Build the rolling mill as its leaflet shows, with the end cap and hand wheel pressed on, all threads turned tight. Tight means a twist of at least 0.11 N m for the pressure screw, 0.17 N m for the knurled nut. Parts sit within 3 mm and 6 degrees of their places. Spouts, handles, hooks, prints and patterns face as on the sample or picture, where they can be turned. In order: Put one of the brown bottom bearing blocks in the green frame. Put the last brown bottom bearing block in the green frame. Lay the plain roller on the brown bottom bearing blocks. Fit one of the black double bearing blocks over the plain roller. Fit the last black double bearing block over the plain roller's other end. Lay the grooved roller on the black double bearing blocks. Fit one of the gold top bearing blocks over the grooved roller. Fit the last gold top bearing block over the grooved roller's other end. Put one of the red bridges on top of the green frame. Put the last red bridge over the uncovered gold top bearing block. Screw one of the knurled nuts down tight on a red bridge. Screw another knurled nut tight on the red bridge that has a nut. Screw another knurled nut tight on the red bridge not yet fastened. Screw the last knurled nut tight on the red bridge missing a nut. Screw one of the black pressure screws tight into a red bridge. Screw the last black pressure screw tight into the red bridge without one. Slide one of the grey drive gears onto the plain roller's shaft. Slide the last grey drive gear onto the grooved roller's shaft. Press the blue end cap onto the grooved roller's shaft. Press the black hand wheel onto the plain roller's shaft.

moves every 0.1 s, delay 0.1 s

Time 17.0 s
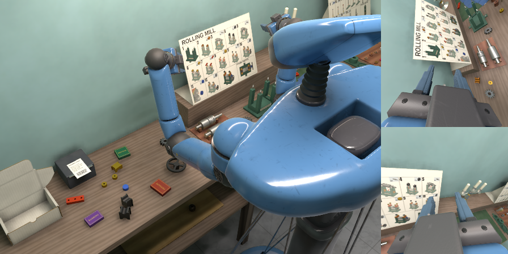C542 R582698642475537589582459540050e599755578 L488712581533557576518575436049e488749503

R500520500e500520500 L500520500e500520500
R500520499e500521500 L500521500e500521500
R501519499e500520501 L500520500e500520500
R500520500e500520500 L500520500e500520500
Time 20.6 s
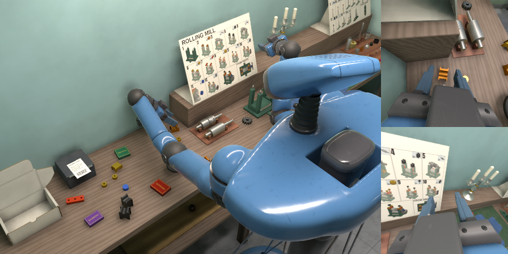C542 R582720642475537589582459540050e598778578 L479790587564573524536500407049e483763507

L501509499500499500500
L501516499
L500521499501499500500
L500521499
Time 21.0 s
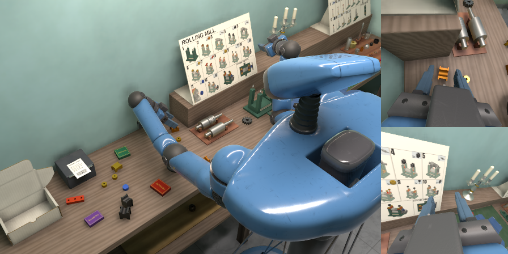C542 R582720642475537589582459540050e598778578 L479794587563573525537500407049e484765506

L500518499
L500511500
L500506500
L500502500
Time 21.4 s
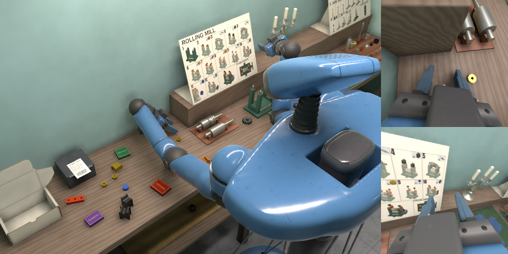C542 R582720642475537589582459540050e598778578 L479802587563573526537500407049e485768505

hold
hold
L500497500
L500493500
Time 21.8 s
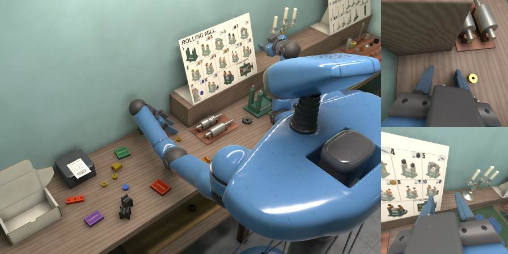C542 R582720642475537589582459540050e598778578 L479803587563573526537500407049e485768505

L500486499
L501481499
L501479500
L500479500
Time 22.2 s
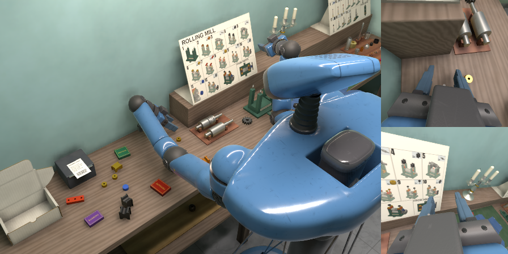C542 R582720642475537589582459540050e598778578 L479796587563573526537501407049e484767505

L500484499
L500491500
L500496500
hold
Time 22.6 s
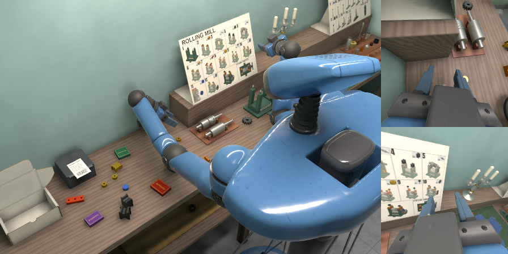C542 R582720642475537589582459540050e598778578 L479790587563573526537501407049e484765506

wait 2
R500497500 L500497500
R500492500e500492501 L500492500e499491501
R500486499e500486500 L500486499e500485500
R501481499e500482499 L500481499500500500500e500480500
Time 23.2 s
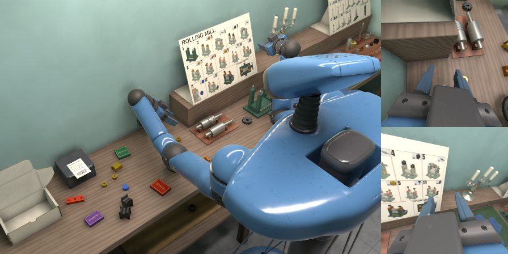C542 R582719642475537589582459540050e598776579 L479789587563573526537500407049e484763506

R501478499e500479500 L501478499e500478500
R500474499e500475503 L501474500e499476501
R500473500e499474504 L500473500e499477501
R500477500e500477502 L500476500e499478501
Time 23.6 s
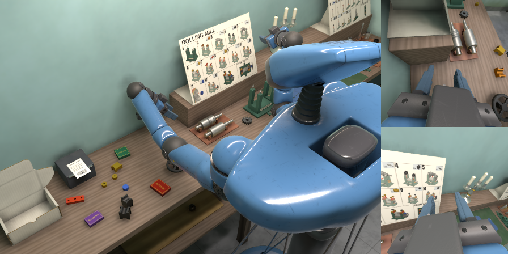C542 R582709642475537589582459540050e598766579 L479779587563573525537500407049e484754506

R500480500e500480500 L500480500e500479500
R500480500e500480500 L500480500e500479500
R500480499e500481499 L500481499e500480500
R500478499e500479500 L500478499e500479500
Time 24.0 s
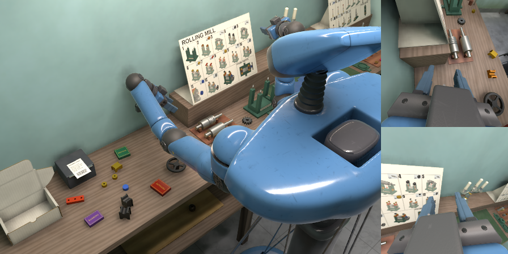C542 R582699642475537589582459540050e598756580 L479769587563573526537500407049e484744506

R500478500e500478500 L500478500e500478500
R500479500e500479500 L500478500e500478500
R501480500e500480500 L500479500e500479500
R501480499e500480500 L500480500e500480500
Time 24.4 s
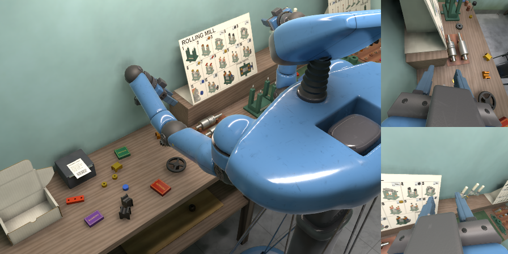C542 R582689642475537589582459540050e598747580 L479759587563573526537500407049e484735506

R500480499e500481500 L501481500e500480500
R500480500e500481499 L501481499e500480500
R500478500e500479500 L500478499e500479500
R500478499e500478500 L500478499e499478500
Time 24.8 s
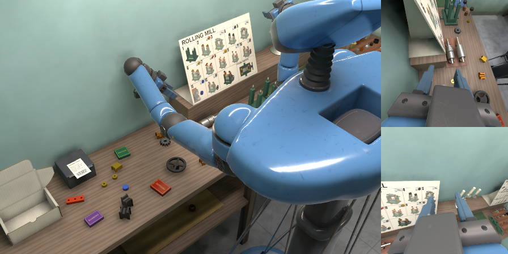C542 R582681642475537589582459540050e598738579 L479750587563573525537500407049e484726506

R500480499e500480499 L500480500e500478500
R500484500e501484497 L500484500e500480500
R500489500e501489497 L500488500e500485500
R500494500 L500494500
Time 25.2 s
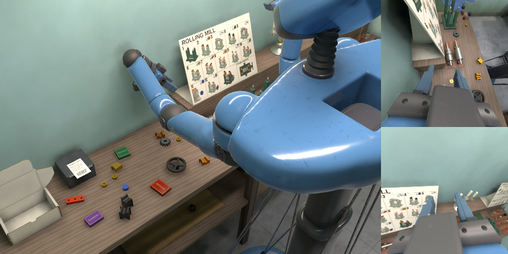C542 R582672642475537589582459540050e598729579 L479742587563573526537500407049e484716506

hold
R500499500
hold
hold
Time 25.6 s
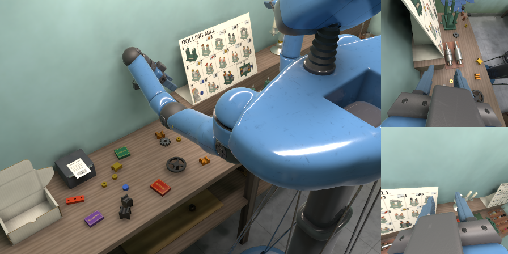C542 R582671642475537589582459540050e598728578 L479740587563573526537500407049e484715506

R500498498 L501499499500500500508
R497498494501499500500 L500501499499499500500
R493499489503498500500 L499505498497497501500
R487498480506496500500 L497509498495494502500
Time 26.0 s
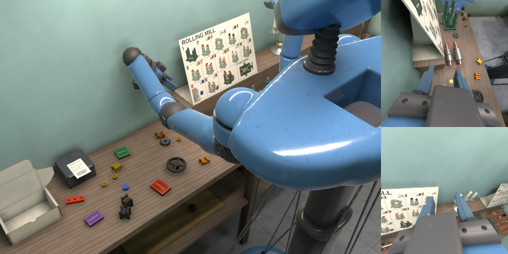C542 R581670641474536589582459540050e598728578 L479741587563573526538500407049e484715506

R481497471509494500500 L496513497493491502500
R476496463513493501500 L496516496491488503500
R473495460515493502500 L495518495490487504500
R470492464513492502500 L495519495490486504500
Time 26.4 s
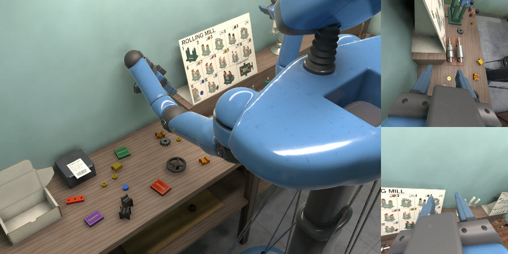C542 R573670629467524591578453541050e594735572 L477746586557578525550492414057e485719505

R467491472509491501500 L494519496490485504500
R462488487503491499500 L494519497490485504500
R459486499498491497500 L495519497491485504500
R460490505494490495500 L495519496492485504500
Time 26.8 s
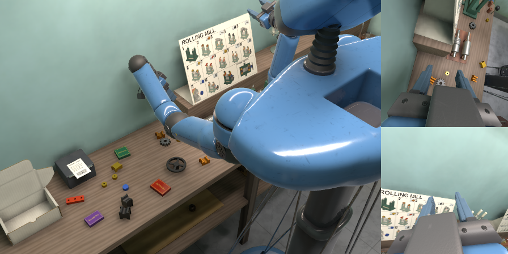C542 R558665617455511589574448544050e584739565 L475755584546585524569483429057e488724503

R463497504493490494500 L494519496492485504500
R470510495495490494500 L495518496493485505500
R478523486497490494500 L495518495493485505500
R485535478498491495500 L495519495493484504500
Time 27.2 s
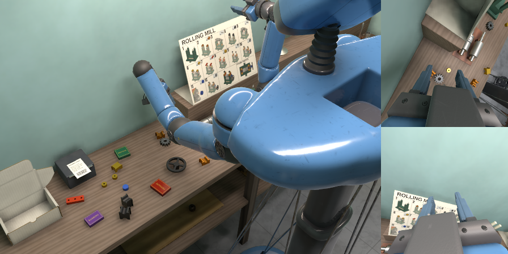C542 R542665618444522580561447558050e576732568 L472764582535591523584480450057e491729501

R488542472499490496500 L495518496494484504500
R489546471498490495500 L495518495495484505500
R490546471496490494500 L494518496495484505500
R489546471495489494500 L494519496495484504500
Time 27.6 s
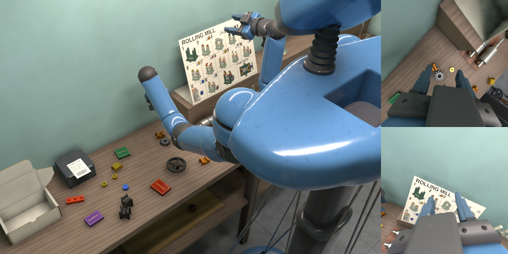C542 R536683607435529570548445568050e580745556 L470772580523595522595483474057e494734499

R489547471494489493500 L494518496496484505500
R490547470493489492500 L495518495496484505500
R490547469492489492500 L495518496497483505500
R490547470490489492500 L494518496497483505500
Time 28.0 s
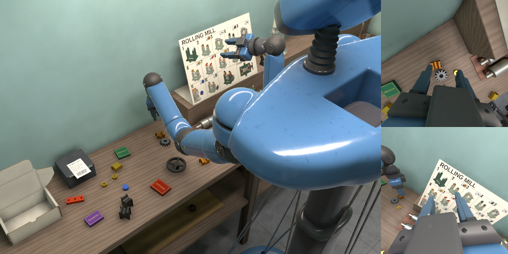C542 R531704593428542555530447579050e586756542 L467781578511597519599489500057e497737497

R490547470489489491500 L494518496498484505500
R491546470488489491500 L495516496499485505500
R492544471488489491500 L496514496499487504500
R492543472488489491500 L497509498499491503500
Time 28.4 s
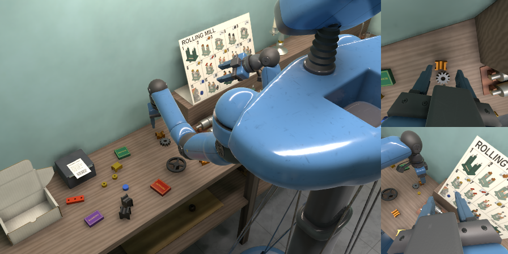C542 R526725580427559535509458590050e591762531 L465789576499598517597496525057e500741495

R492542472487489491500 L499505498499495502500
R493541471487489492500 L500502499
R493540472488490492500 L500501500500499500500
R493541472489490493500
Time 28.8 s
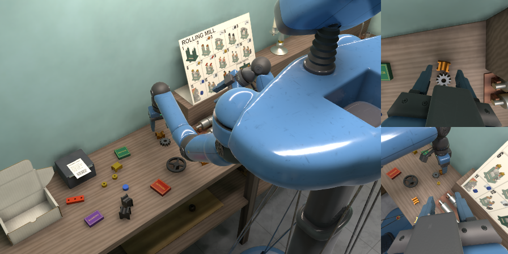C542 R523744567432573510489476597050e595765524 L464792576495599516594500534057e501742494

R493542472490489496500
R492542471492489498500
R491542470494489500500
R491543470495489501500
